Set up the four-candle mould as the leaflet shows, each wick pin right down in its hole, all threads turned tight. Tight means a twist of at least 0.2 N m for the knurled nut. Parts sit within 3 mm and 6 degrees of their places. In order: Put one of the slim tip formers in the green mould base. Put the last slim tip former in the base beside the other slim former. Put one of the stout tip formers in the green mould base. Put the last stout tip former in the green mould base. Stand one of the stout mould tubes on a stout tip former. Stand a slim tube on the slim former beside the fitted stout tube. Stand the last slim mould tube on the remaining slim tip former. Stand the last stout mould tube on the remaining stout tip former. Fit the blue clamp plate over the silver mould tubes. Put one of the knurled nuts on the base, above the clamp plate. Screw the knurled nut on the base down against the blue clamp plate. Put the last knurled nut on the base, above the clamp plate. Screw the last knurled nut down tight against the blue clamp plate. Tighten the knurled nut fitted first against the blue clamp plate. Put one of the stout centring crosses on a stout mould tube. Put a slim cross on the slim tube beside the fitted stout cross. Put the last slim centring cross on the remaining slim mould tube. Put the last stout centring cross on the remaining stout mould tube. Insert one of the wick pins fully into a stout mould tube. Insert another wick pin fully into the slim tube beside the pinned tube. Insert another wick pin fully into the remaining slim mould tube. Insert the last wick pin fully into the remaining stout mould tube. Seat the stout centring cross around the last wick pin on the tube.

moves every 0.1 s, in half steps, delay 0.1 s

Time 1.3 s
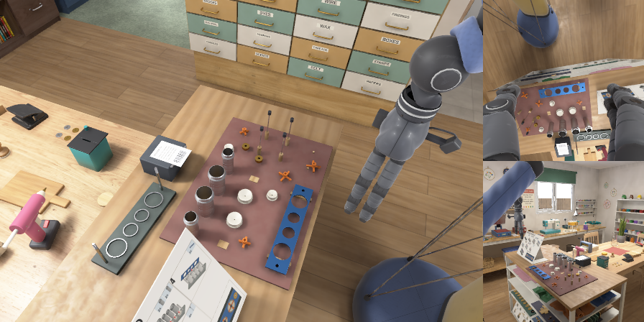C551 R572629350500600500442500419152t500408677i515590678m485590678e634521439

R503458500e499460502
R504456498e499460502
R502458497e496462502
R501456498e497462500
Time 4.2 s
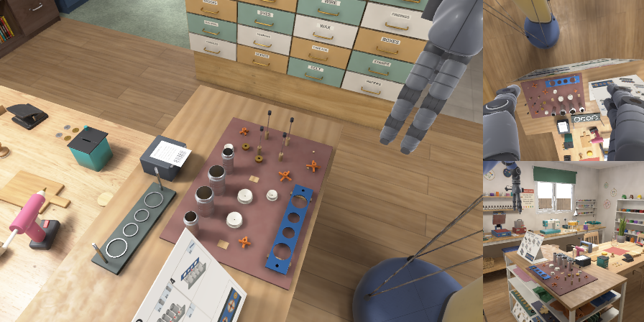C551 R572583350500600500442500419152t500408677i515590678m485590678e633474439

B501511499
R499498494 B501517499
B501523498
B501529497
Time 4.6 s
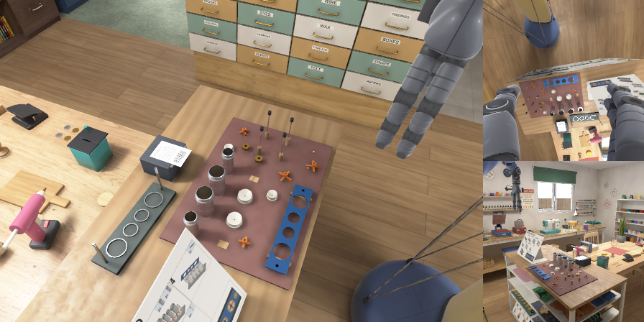C551 R568582345500600500441500419152t500408677i515590678m485590678e629474434

B502533497
B502538497
B502543497
B503548496
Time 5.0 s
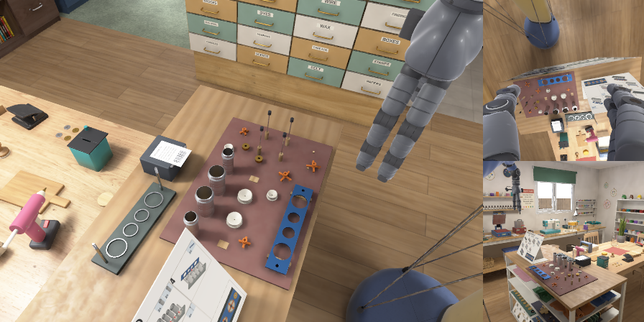C551 R558582334500600500441500420152t500408677i515590678m485590678e620474423

B503552495
B503554495
B503558495
B503560495
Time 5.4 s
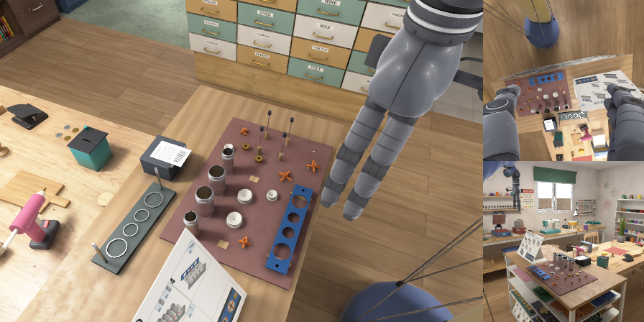C551 R543583318500600500439500420152t500408677i515590678m485590678e607474406

B504563495
B504565495
B504567494
B504568494
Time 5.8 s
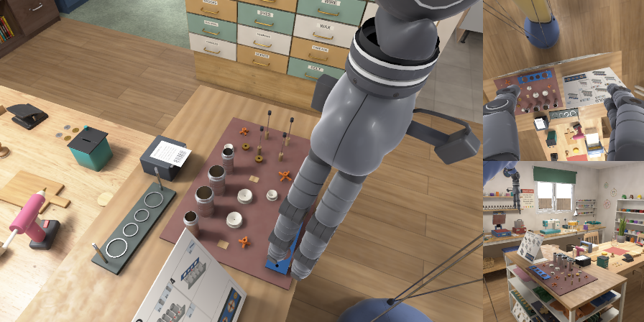C551 R523582297500600500438500422152t500408677i515590678m485590678e590474387

B504568494
B504568495
B503568495
B503567494
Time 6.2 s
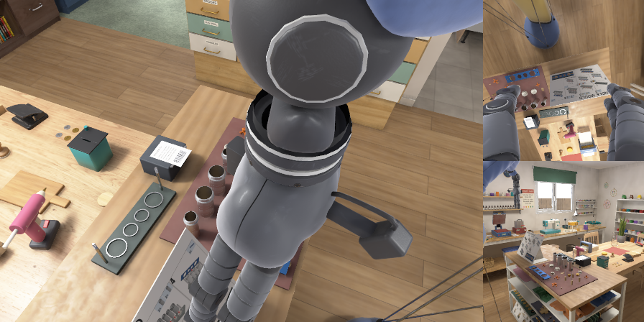C551 R506583280500600500437500422152t500408677i515590678m485590678e572474366

B504565494
B504563495
B503561495
B503558495
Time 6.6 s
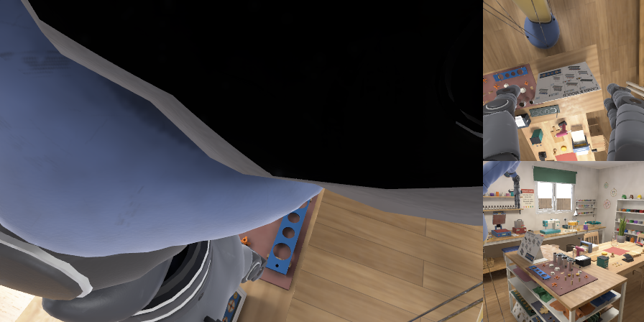C551 R487583262501600500436500424152t500408677i515590678m485590678e556474347

B503554495
B503552496
B503547496
B503544496
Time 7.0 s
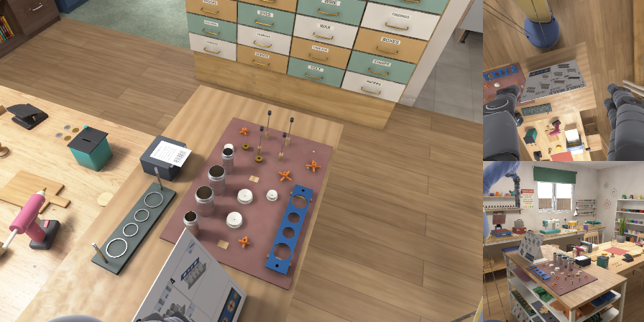C551 R472582248501600500435500424152t500408677i515590678m485590678e542474332

B502538497
B502534497
B501528497
B501523498
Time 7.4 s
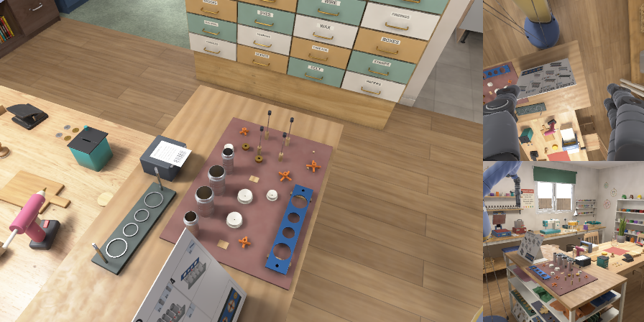C551 R462583239501600500434501425152t500408677i515590678m485590678e533474323

B501518499
B501512499
hold
hold
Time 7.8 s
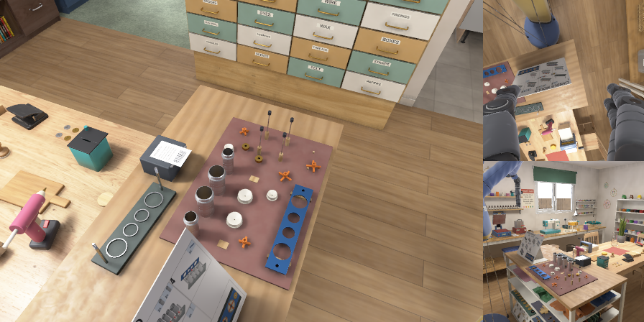C551 R458583235501600500434501425152t500408677i515590678m485590678e529474319

hold
hold
hold
hold
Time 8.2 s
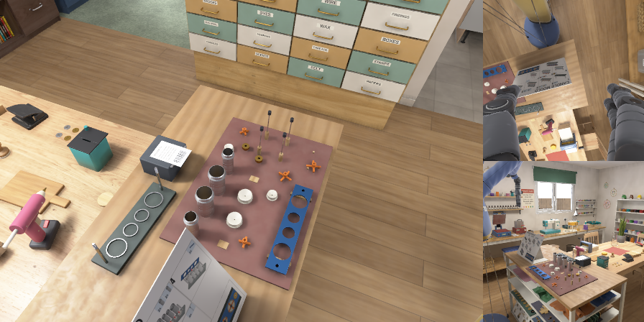C551 R459582236500600500434500425152t500408677i515590678m485590678e529474319

hold
hold
hold
R503494500t500501500i500499500m500499500
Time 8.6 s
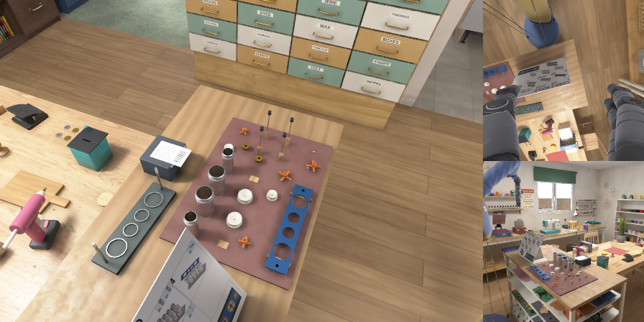C551 R459583236501600500434500425152t500408677i515590678m485590678e529474319

R503480502t500509500i500491500m500491500
R506466509500498500500t500512500i500488500m500488500
R508462529500494500500t500511499i500489499m500489499
R513470552500492500500t500508499i500490499m500490499
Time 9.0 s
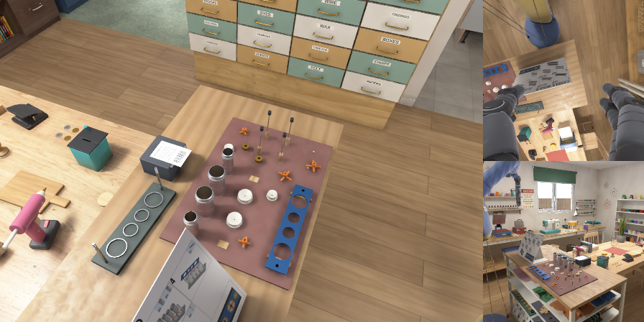C551 R459576240500600500436500423132t500422677i515576678m485576678e532471321

R519490584500488500500t500506500i500489500m500489500
R524508608500484500500t500506500i500488500m500488500e543494580
R524522624500482500500t500506500i500488500m500488500e546500588
R526530625500482500500t500507500i500488500m500488500e546508588
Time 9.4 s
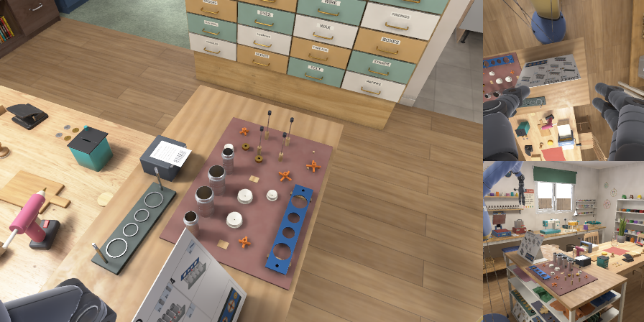C551 R463578260500600500444500417112t500429677i515564678m485564678e541470337

R526536625501480498500t500508500i500488500m500488500e546512588
R526534622503478500500t500509500i500488500m500488500e547512583
R524532621502478501500t500509500i500488500m500488500e549512577
R524534621502478501500t500509500i500488500m500488500e552514574
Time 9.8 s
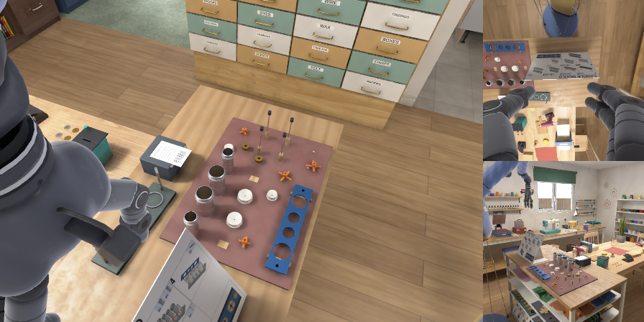C551 R468586288500600499458499409088t500439677i515549678m485549678e552472356

R522534620503476500500t500510500i500488500m500488500e549514567
R522534620503476500500t500510500i500488500m500488500e549516562
R524534621501476498500t500511500i500495500m500495500e551516561
R523534622501476498500t500512500i500496500m500496500e553518560
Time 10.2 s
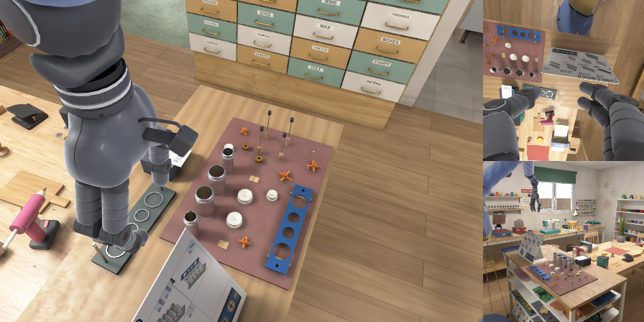C551 R473594314500600499475499403062t500451677i515536678m485536678e563476370

R523532622502474501500t500512500e552518554
R524534621502474501500t500502500i500497500m500497500e550520550
R524532621503474500500t500507498i500492498m500492498e547520548
R522532620503476500500t500502500i500499500m500499500e543520543
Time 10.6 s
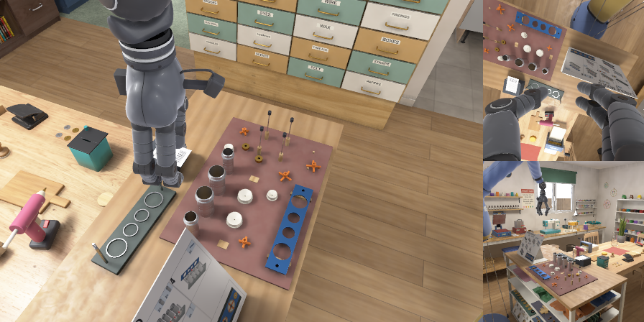C551 R478602341500600499494499400049t500461676i515532678m485532678e574479382

R523534622504474501500t500509498i500496499m500496499e543520540
R524534624503474502500t500502501i500503501m500503501e543522540
R522532620502476501500
R523532622503476500500e536550552
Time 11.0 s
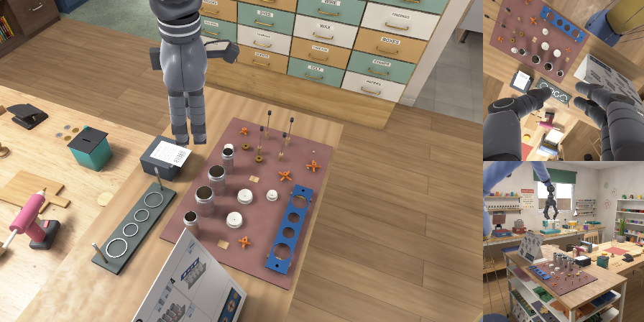C551 R482610368500600499513499401044t500466676i515532678m485532678e584484390

R523534622503474500500e535558554
R523536625503474500500i500501500m500501500e534568558
R523534622503476500500e531558549
R524534621502476501500e525548536
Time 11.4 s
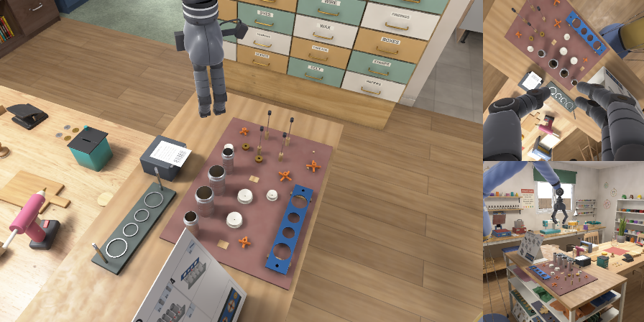C551 R488619399500600499533499406046t500465677i515533678m485533678e592496402

R522536617503478500500e524558538
R520540616504478501500
R520550616504478501500
R520556613504480501500e506566532
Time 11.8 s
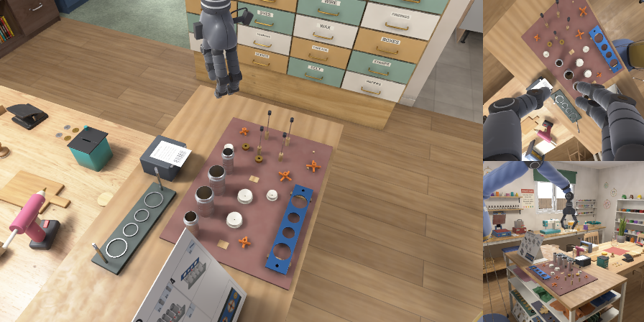C551 R492627421500600499547499412046t500465677i515533678m485533678e596506408

R520568606503480500500e500576533
R519578597502482501500e496582532
R513588582502482501500e493588530
R512596564503484502500
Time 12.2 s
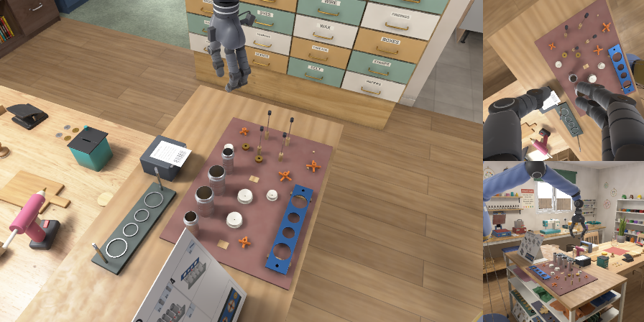C551 R496644443500600499559499419046t500465677i515533678m485533678e596522415

R507594540504490501500e489586522
R503580522504496501500e491580518
R501558506502498501500
R500536497
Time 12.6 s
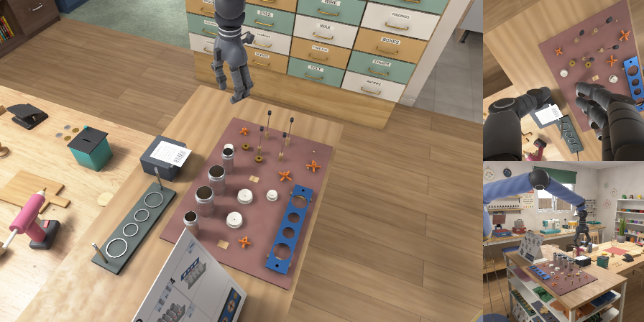C551 R497662450500600499563499422046t500465677i515533678m485533678e595536418

R499516494
R499504494
hold
R498498496
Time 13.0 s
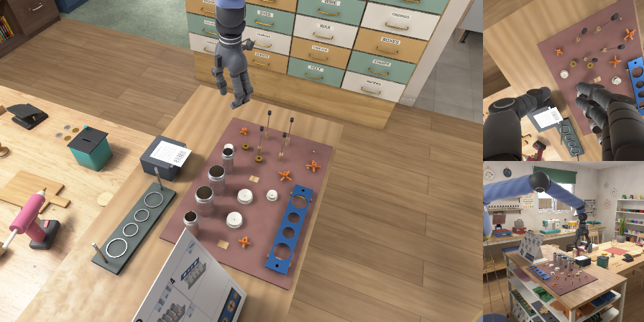C551 R497664450500600500563500423046t500465677i515533678m485533678e595538419

hold
hold
hold
R501496496
R502494494
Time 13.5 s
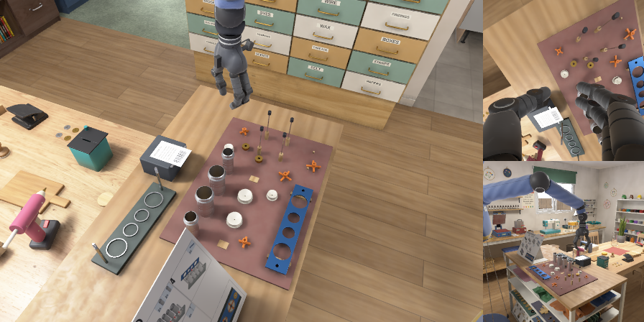C551 R497665450500600500563500423046t500465677i515533678m485533678e595538419

R502492491
hold
hold
hold
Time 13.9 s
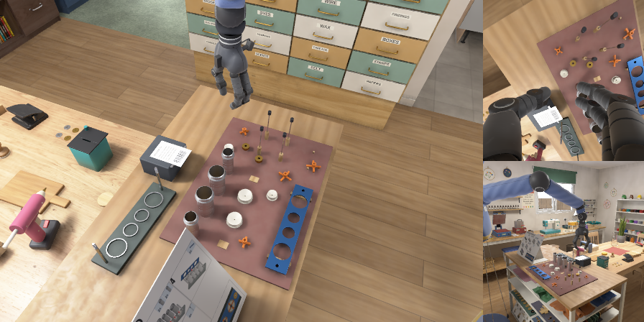C551 R497664449500600500563500423046t500465677i515533678m485533678e595538419

R500478497
R500460497
R498454493
R496464492
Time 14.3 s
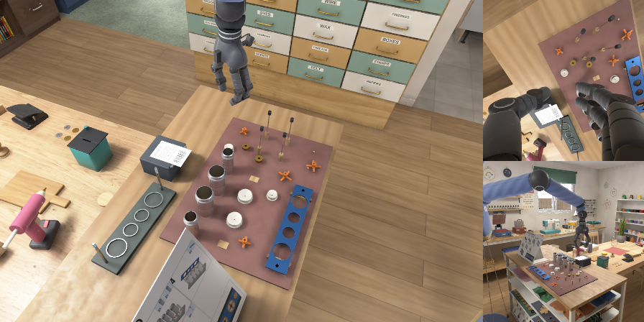C551 R497658449500600500563500423046t500465677i515533678m485533678e596535418

R494494495
R494530495
R494564495
R494584495e473550502
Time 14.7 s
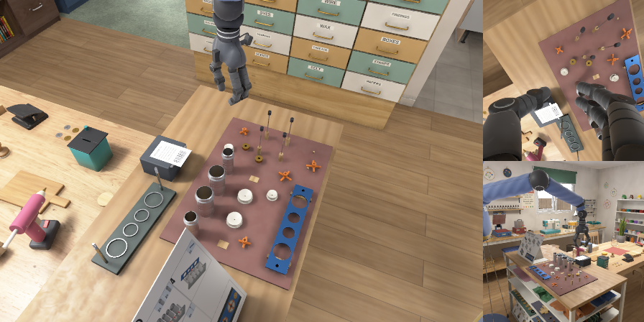C551 R495663449500600500563500423046t500465677i515533678m485533678e593538418

R498606496e470562503
R498616496e470574503
R501626496e473584502
R501620496
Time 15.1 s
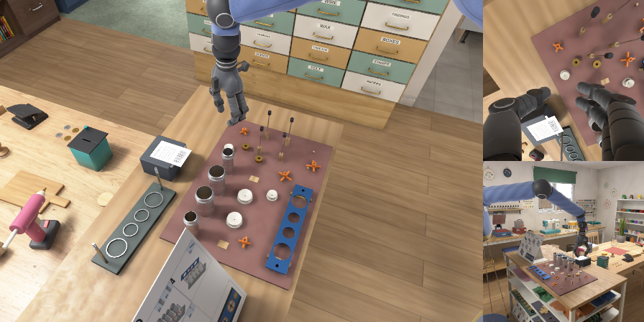C551 R495691448501600499563499423046t500465677i515534678m485533678e588551419

R501604496e484594501
R502582497
R502558497
R501530498
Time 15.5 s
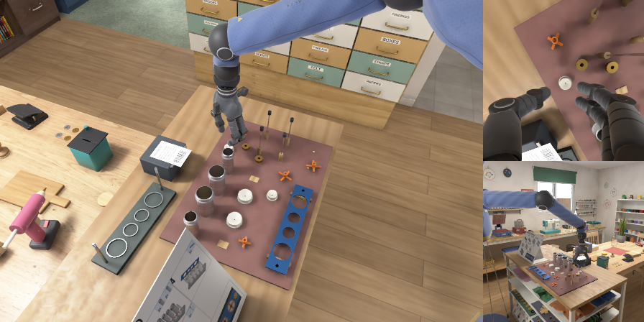C551 R495708449500600499563499423046t500465677i515534678m485533678e585566418

R501512496
R501502496
hold
hold
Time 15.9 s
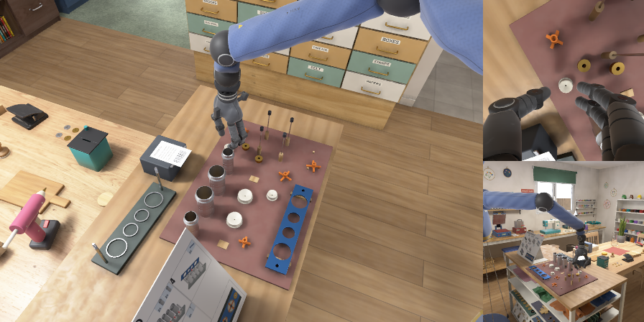C551 R495709448500600500563500423046t500465677i515534678m485534678e585567418

hold
hold
R501498498
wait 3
R502510494
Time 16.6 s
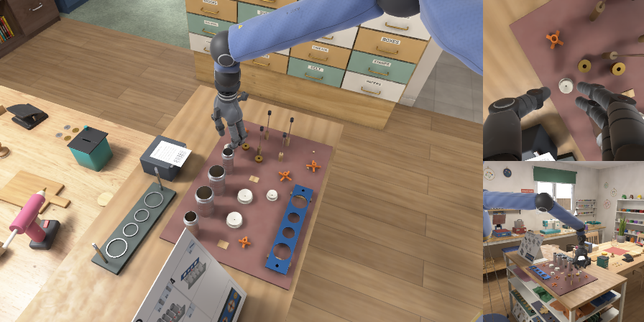C551 R495710449500600500563500423046t500465677i515534678m485534678e585567418

R503522492
R502532494
R501530496
R501524496
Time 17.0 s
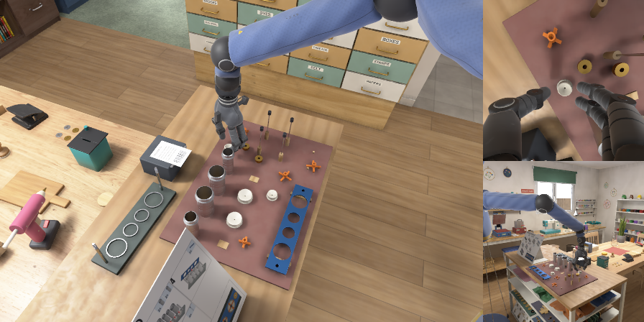C551 R495715448500600500563500423046t500465677i515534678m485533678e584571418

R501516496
hold
hold
hold
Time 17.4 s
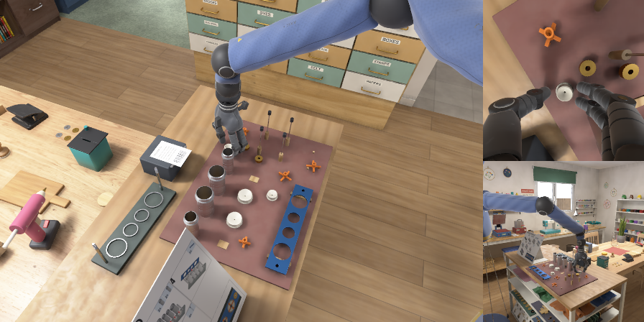C551 R495719448500600500563500423046t500465677i515534678m485534678e584573418

hold
Rt500505500i500496500m500496500
Rt500513500i500488500m500488500
Rt500513500i500488500m500488500
Rt500512500i500488500m500488500
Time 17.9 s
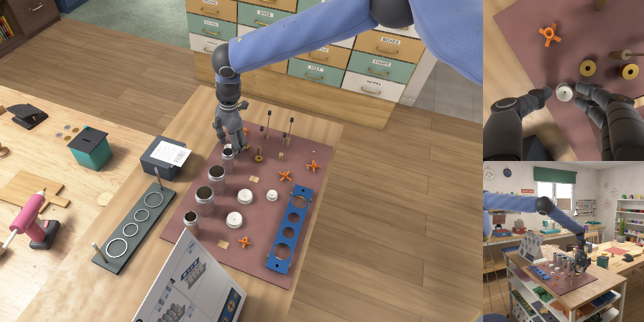C551 R495718448500600500563500423031t500473677i515527678m485527678e584573418

Rt500503499i500498499m500498499
Rt500505497i500497498m500497498
Rt500509496i500494497m500494497
hold
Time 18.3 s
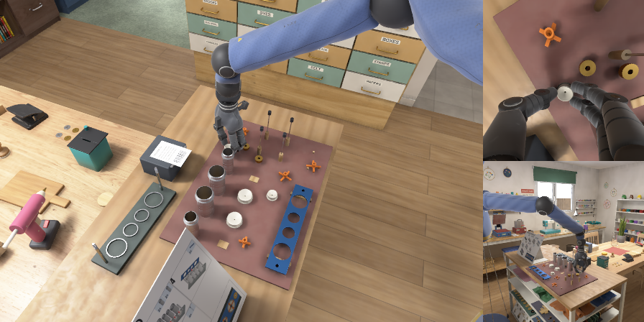C551 R495718448500600500563500423022t500478676i515522678m485522678e584573418

Rt500509497i500493498m500493498
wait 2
R500478497
R499454494
R494424491
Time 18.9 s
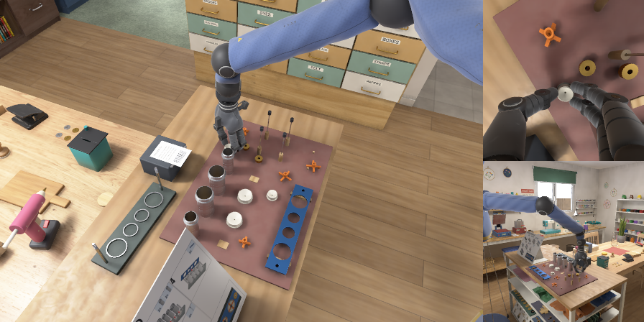C551 R495716448500600500563500423021t500479676i515522677m485522678e585570418

R489406482500498500500
R473390467501494498500
R457394447501492498500
R439406429498490499500e458448483
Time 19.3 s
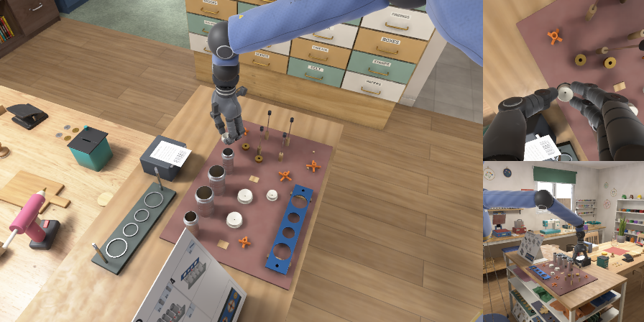C551 R491696443499600501565501424021t500479676i515522677m485522678e586558419

R427420417498488499500
R420438410500486497500
R420454404500484497500
R415462400498484499500
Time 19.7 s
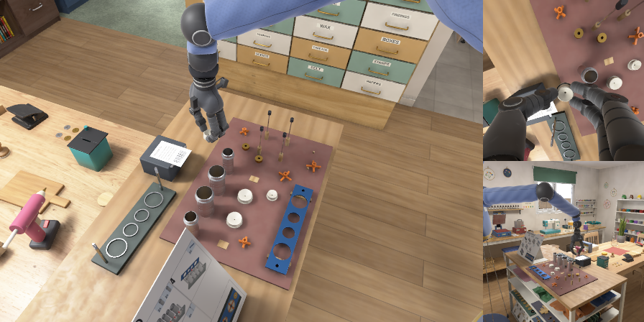C551 R476681426500600501572500431021t500479676i515522677m485522678e573550413

R415472400500486500500e420492460
R415482400500486500500e417496454
R412486398500484500500e413502449
R413494399500484500500e409506444
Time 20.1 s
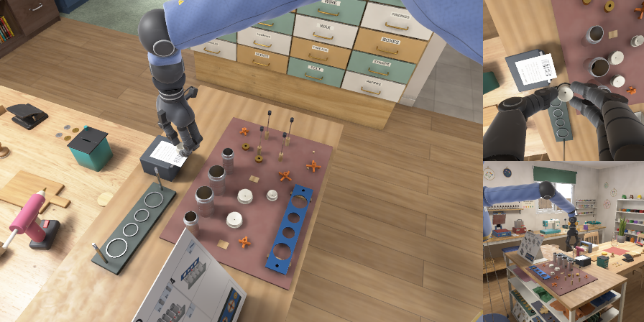C551 R458676405500600500579500439021t500479676i515522677m485522678e556548404

R412500398500484500500
R413512399499486502500
R415526400499486502500
R422544411500488500500
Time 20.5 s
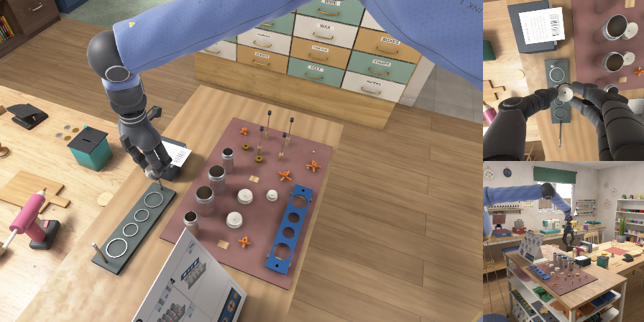C551 R439678384500600500586500448021t500479676i515522677m485522678e538552390

R432564421502488501500
R447584437502490501500
R464594455500492503500
R481592476
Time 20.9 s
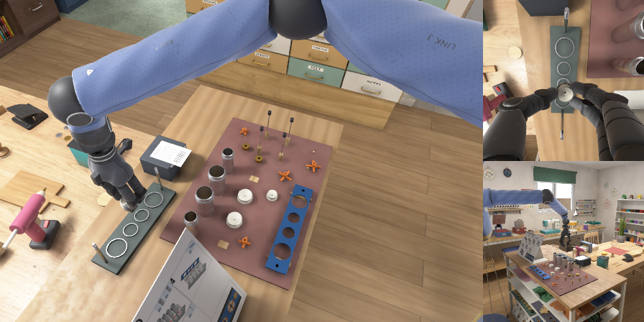C551 R425694369501600500590499456021t500479676i515522677m485522678e524564377

R493584490e478562473
R500560497
R501534498
R503514500
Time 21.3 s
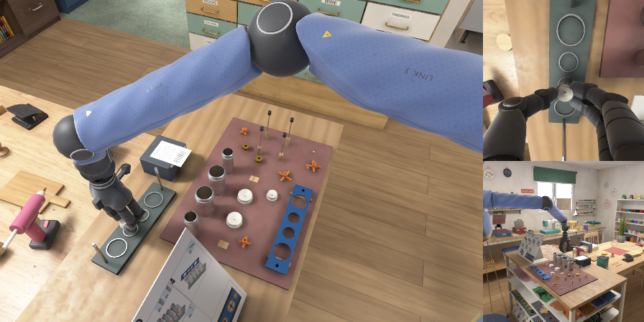C551 R423709367500600500590499457021t500479676i515522677m485522678e521573373

R503504500
R501500498
hold
hold
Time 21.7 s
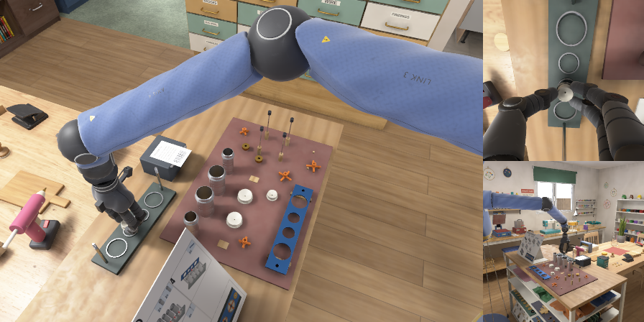C551 R423711367500600500590500457021t500479676i515522677m485522678e521574373

hold
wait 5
R504506495
R506516492
R508520493501500498500
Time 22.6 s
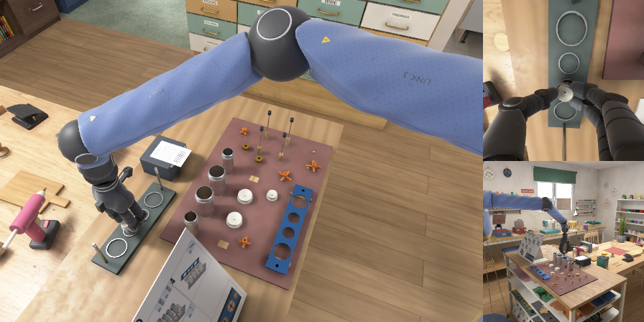C551 R424712367500600500590500457021t500479676i515522677m485522678e521575374

R504516495
R501512496
R501510496
hold
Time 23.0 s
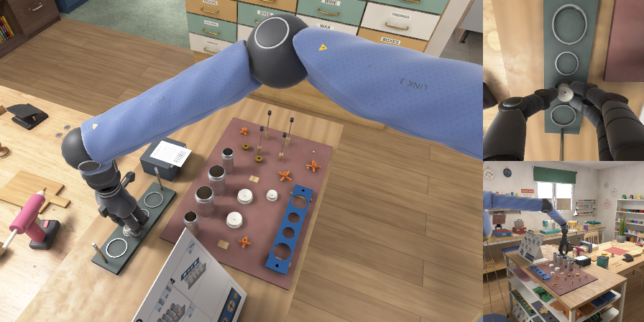C551 R424716366501600500590500457021t500479676i515522677m485522678e521578372

R501500498
hold
hold
R501498496t500506498i500495499m500495499
